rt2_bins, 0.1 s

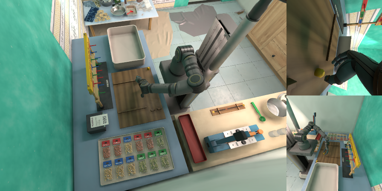R 334 -8 51, -50 -41 -76, 64 -77 0, 40, tips 13 13 104, 18 65 105, 3 65 106. Base. Camera 492 569 1001, -13 -42 -90, -97 23 3

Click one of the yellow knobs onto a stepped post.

0 128 128 128 127 126 124 128 128 128 128 128 128 128 128 128 128 128 128 128
